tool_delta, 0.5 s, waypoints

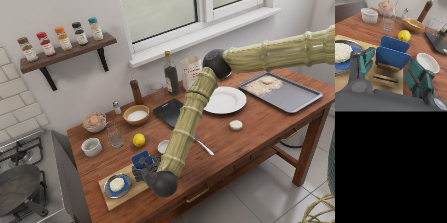R -207 720 599, -43 50 75, 87 0 50, 86. Base. Camera 1632, -10 60 80, 99 16 0

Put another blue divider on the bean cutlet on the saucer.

R500499500500500500483 B500500500
